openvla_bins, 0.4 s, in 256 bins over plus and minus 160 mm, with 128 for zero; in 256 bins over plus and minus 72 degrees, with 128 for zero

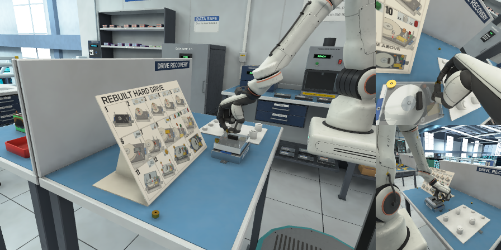R 171 29 954, -6 94 33, -52 -31 79, 0, tips 25 50 154, 26 82 156, 9 60 101, -14 57 90, -30 56 81. Base. Camera 369, 4 -95 -31

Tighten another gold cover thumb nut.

129 129 127 125 204 153 0 128 129 128 128 128 128 128 128 123 128 129 124 128 129 125 128 128 128
